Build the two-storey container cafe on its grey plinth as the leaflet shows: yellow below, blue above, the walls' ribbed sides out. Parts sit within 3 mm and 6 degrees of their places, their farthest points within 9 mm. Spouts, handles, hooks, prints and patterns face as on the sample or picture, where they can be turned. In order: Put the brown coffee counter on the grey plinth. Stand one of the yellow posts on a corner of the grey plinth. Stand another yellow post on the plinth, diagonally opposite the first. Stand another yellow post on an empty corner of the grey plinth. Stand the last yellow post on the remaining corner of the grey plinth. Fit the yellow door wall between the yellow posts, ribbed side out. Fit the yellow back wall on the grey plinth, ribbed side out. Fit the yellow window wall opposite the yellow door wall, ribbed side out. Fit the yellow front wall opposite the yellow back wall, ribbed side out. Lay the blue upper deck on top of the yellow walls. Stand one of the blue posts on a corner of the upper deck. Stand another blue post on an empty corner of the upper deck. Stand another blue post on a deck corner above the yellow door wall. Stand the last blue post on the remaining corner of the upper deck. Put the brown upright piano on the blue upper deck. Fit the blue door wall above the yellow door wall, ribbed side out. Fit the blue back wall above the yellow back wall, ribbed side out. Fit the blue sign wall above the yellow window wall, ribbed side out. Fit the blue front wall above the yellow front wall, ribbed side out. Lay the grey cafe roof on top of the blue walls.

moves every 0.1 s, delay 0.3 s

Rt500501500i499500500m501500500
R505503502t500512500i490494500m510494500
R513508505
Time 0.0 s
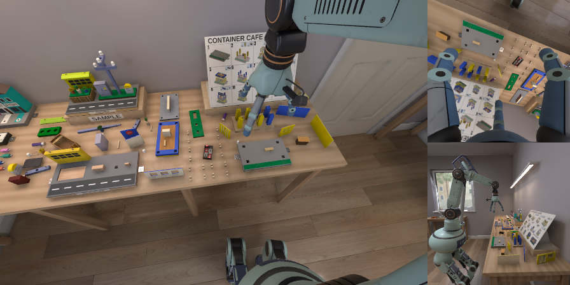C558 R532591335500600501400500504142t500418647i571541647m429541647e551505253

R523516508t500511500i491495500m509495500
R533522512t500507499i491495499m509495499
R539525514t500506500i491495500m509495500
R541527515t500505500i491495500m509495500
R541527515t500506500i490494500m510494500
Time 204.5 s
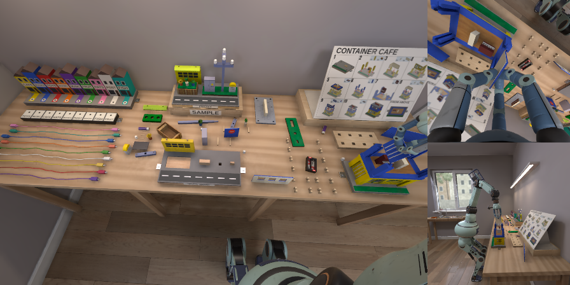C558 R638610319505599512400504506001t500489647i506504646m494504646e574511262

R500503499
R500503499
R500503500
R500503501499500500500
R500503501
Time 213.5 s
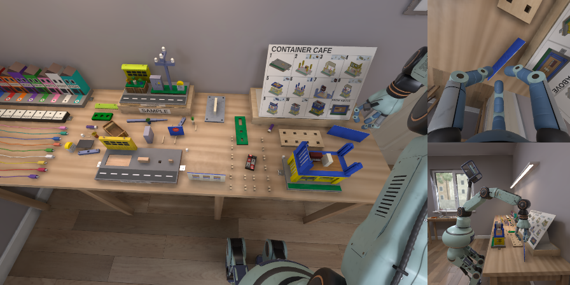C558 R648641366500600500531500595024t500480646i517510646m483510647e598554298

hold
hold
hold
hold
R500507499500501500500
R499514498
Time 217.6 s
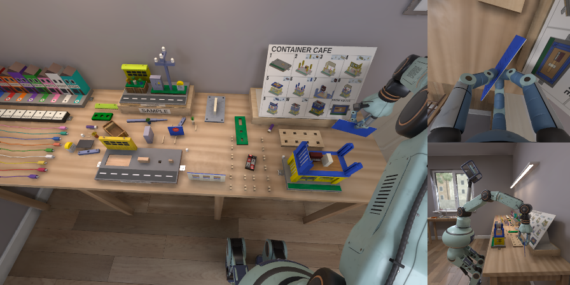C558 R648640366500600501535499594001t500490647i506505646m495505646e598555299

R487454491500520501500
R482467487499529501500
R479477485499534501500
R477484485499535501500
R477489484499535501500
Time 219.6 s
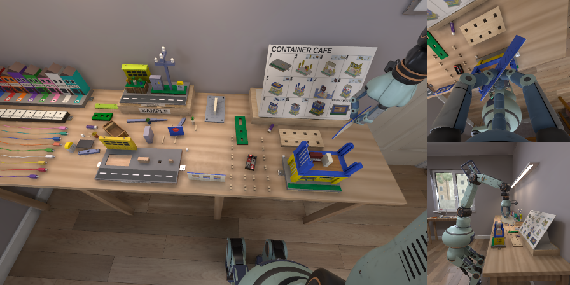C558 R606601337499600505547505412001t500490647i506505646m495505646e565510263

R483513489500527501500
R491519493499516500500
R497517497499506500500
hold
R500501500
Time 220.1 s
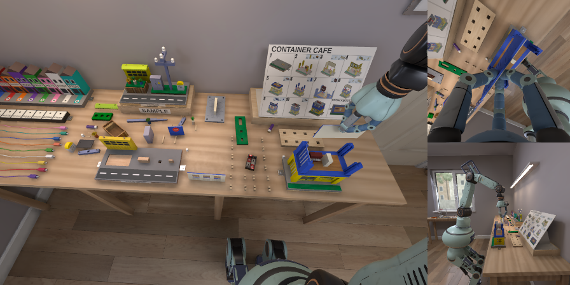C558 R596606330501600506496506400001t500490647i506505646m495505646e560507257

hold
hold
R501504501501500502500
R501508500501499504500
R500508500500499504500
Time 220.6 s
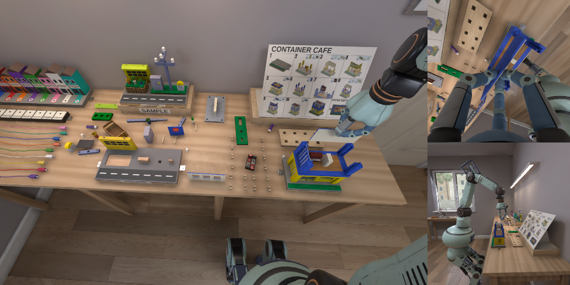C558 R596608330500600506495506400001t500490647i506505646m495505646e560507257

R500506500
R500505500
R500504499
R501504499
R502504500
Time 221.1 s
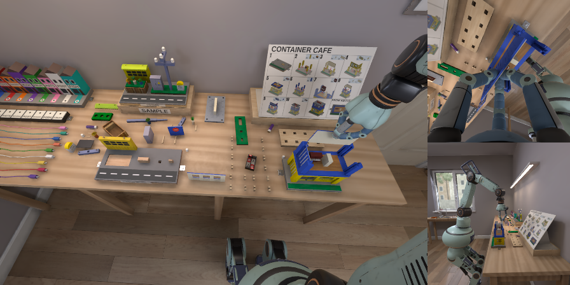C558 R596611330496600506496506400001t500490647i506505646m495505646e562508259

R501504501
R500504500
R499504500500500499500
R499503500
hold
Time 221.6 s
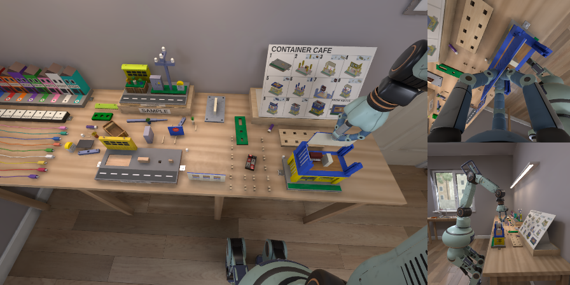C558 R597614330496600506496506400001t500490647i506505646m495505646e562508260

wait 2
Rt500515492i485490489m516489488
R500502500t500517490i482488486m519488485
R499510500500500498500t500518490i481488486m519487485
R497518500500500496500
R497519500500500497500
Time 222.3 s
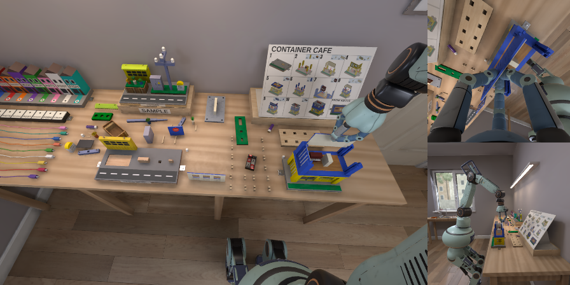C558 R596615330497600506496506400000t500490647i506505645m495505646e562508261

R499517500500500498500
R500516500
R500514500
R500510500
R499508500
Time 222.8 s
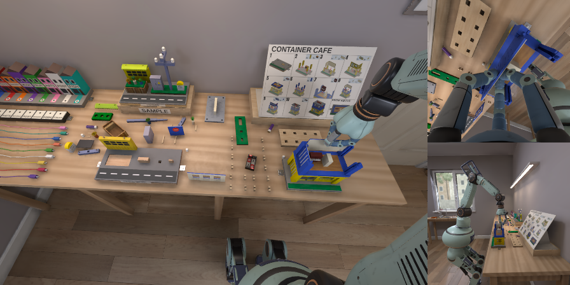C558 R596623330501600506496506400000t500490647i506505645m495505646e563510264

R500506500
R500505500
R500503500
hold
hold
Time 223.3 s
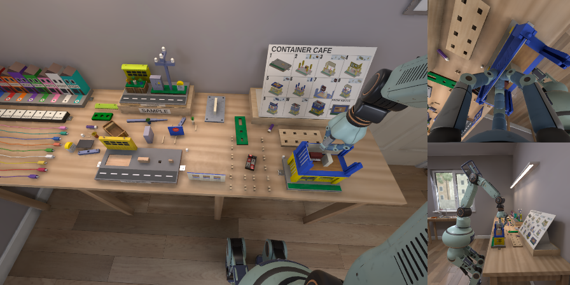C558 R596628330501600506496506400000t500490647i506505645m495505645e564511266

Rt500509496i490494494m510493494
Rt500501500i499500500m501500500
Rt500498500i502501500m498501500
Rt500496500i504502500m496502500
Rt500493499i506503500m493503500
Rt500493499i506502500m493503500
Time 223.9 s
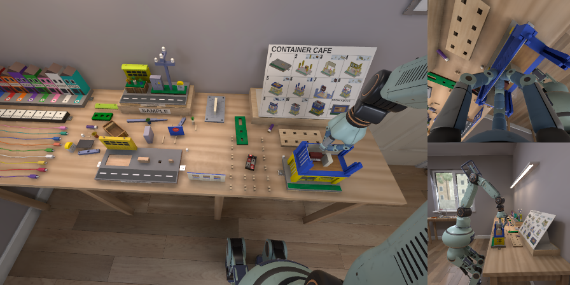C558 R596629330501600506496506400002t500489647i507506646m494506646e564511267

Rt500496500i505502501m494502501
Rt500499500
Ri502500500
Ri502500500m499500500
Rm499500500
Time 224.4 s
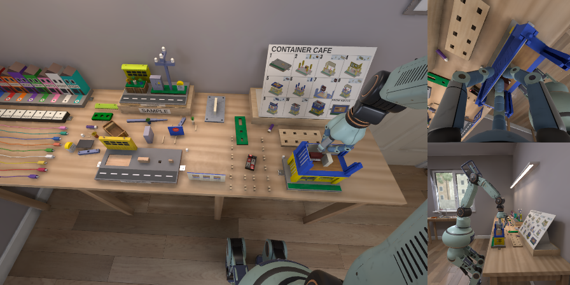C558 R596629330501600506496506400018t500482647i514509646m486509647e564511267

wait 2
R500489500t500498500i502501500m498501500
R498477500500499500500
R489467503500492499500m498501500
R478465507500485499500
R464479511499476500500
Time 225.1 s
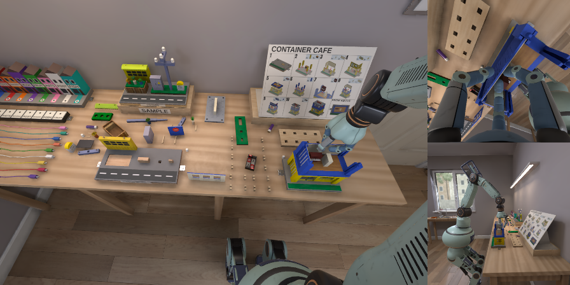C558 R595624330501600506497506400021t500481647i516509646m484509647e563510264

R453496514499468500500
R449504517499464500500
R449506516499465500500
R448507516500465501500
R449507515500465501500
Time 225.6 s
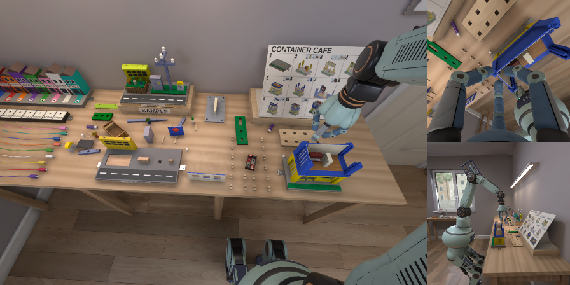C558 R578615335501600506537505407023t500480647i517510646m483510647e557508261

R447507516499464500500
R448507516499464500500
R448507516500464501500
R448507516500465501500
R448507516500465500500
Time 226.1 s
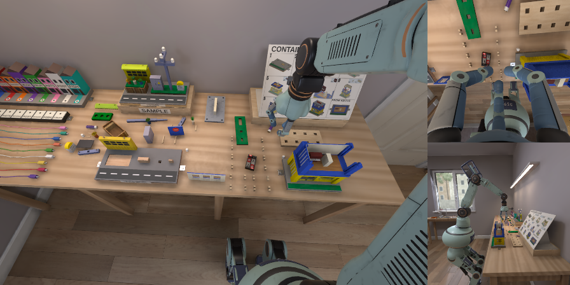C558 R549618344499600503587503451023t500480647i517510646m483510647e552512269

R448507516500464500500
R449506516500465501500
R449506515500466501500
R449507515501466500500
R448507516501465500500
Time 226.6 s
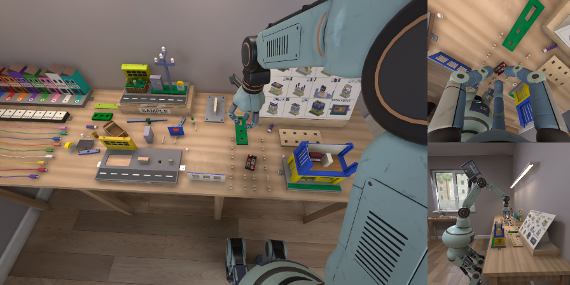C558 R518622354498600500597502523023t500480647i517510646m483510647e542519280

R449506516500465500500
R449506516500465500500
R448507516501465500500
R449507515501465501500
R449510515501465501500
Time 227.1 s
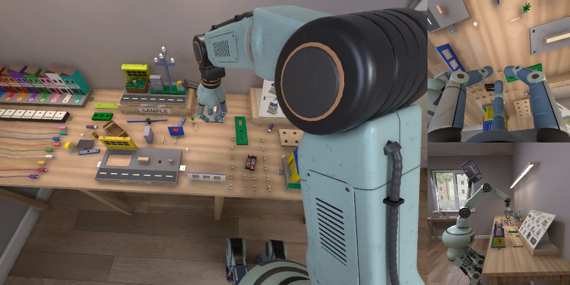C558 R489626362499600499562501579023t500480647i517510646m483510647e527532291

R452515515501467500500
R461527512501473500500
R471537509501481500500
R485535505500489500500
R495526502
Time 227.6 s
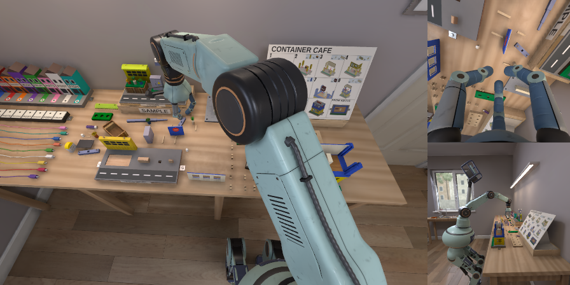C558 R465632369500600500509500600023t500480647i517510646m483510647e511553300

R500514501
R500504500501500501500
hold
hold
R499509500
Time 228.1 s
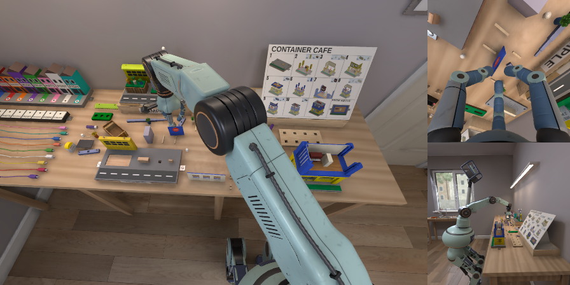C558 R459645371501600500495500600023t500480647i517510646m483510647e507562302

R498517499500499500500
R499517499
R500512499
R500509500
R500508500
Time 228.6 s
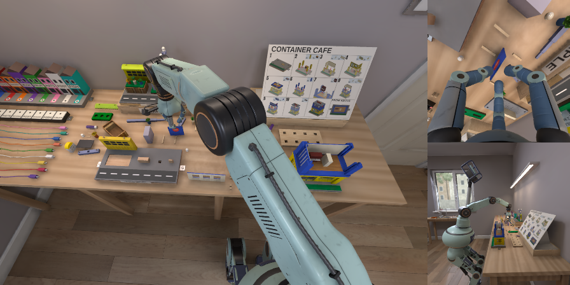C558 R459650371500600500494500600023t500480647i517510646m483510647e507564303

R500505500
R500503500
hold
hold
hold
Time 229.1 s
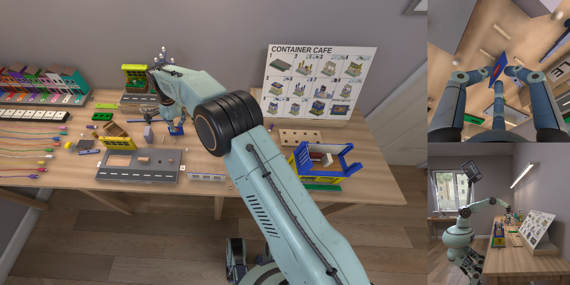C558 R459654371500600500494500600023t500480647i517510646m483510647e506565303

Rt500505500i496498500m505497500
hold
Rt500505500
Rt500505500i496498500m505497500
Rt500505500i496498500m505497500
Rt500505500i496498500m505497500
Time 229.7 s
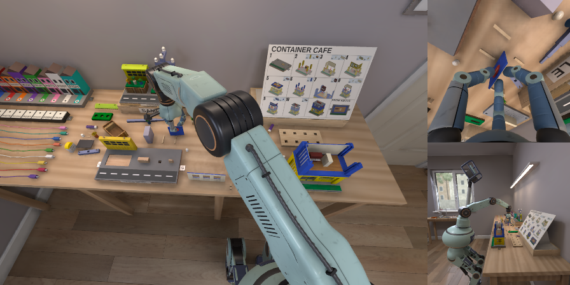C558 R459654371500600500494500600014t500485647i514508646m488507647e506565303

Rt500505500i496498500m505497500
Rt500500499i496497500m500499499
Ri496497500
Ri495496500
Ri495496500
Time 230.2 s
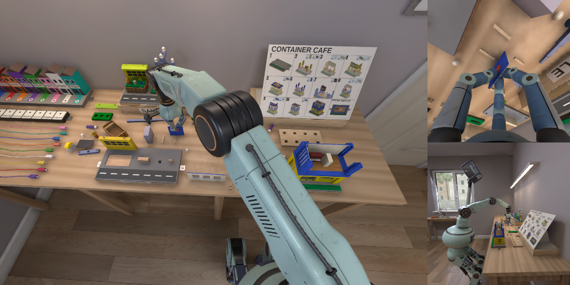C558 R459654371500600500494500600006t500489648i510507647m492506648e506565303

Rt500505498i496497497m505497498
Rt500509496i493495494m510494495
Rt500512494i490493491m514492492
Rt500511495m512493493
hold
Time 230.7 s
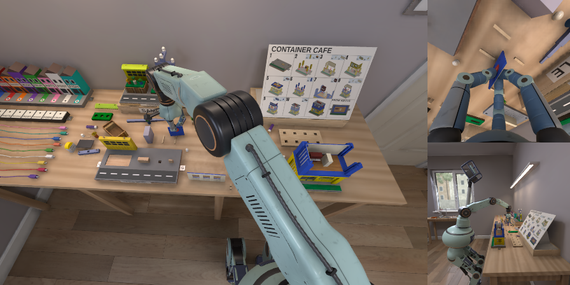C558 R459654371500600500494500600002t500488646i506504646m493505646e506565303

Rt500509496
hold
hold
R500492500
R500482500
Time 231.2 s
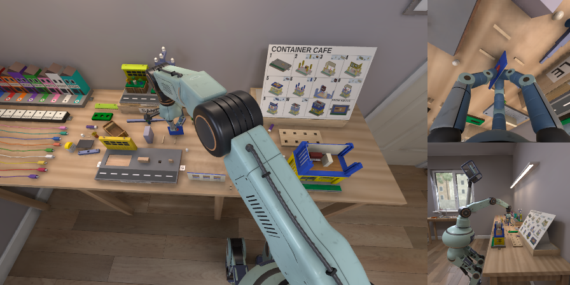C558 R459654371500600500494500600001t500489646i506504646m494505646e506565303

R500469500
R500458500
R500451500
R501447500
R507447498500498500500
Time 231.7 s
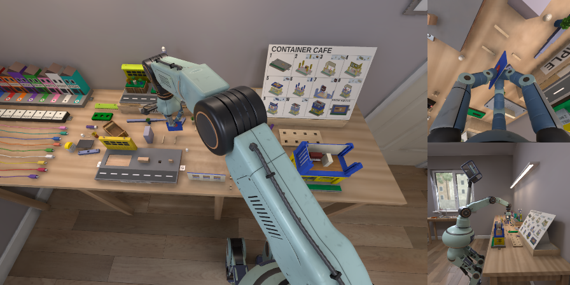C558 R459641371500600500494500600001t500489646i506504646m494505646e507560301

R516451495499496500500
R529461491499492499500
R541472487500489499500
R549484484500487500500
R551493483499487500500
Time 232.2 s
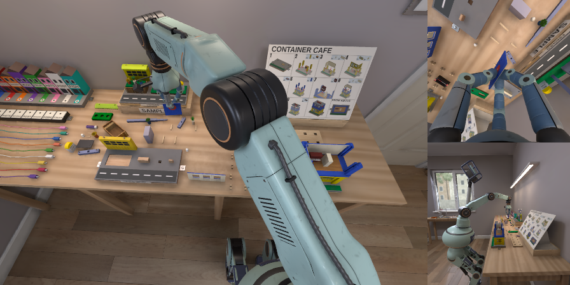C558 R466615369500600500487500599001t500489646i506504646m494505646e514546296

R552497483499486499500
R552497483500486499500
R552497483500486499500
R552497483499486499500
R552497484499486499500
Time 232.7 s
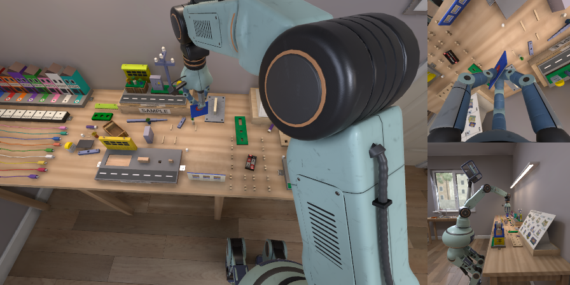C558 R494610360500600501463500593001t500489646i506504646m494505646e531525285

R552497484500486499500
R553497483500486499500
R552497483499486499500
R552497483499486499500
R552497483500486499500
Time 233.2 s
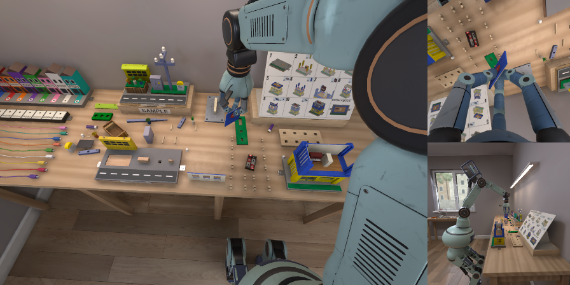C558 R522609351501600501439500580001t500489646i506504646m494505646e545514273

R552497483500486499500
R552497484500486499500
R551498484500486498500
R551498484500486498500
R552497484500486499500
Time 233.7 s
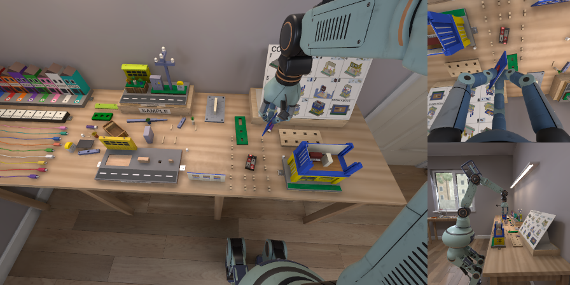C558 R554607340501600501419501559001t500489646i506504646m494505646e553508262

R553497484500486499500
R551497484500486499500
R552498484500486499500
R553498483500486498500
R552497483500486498500
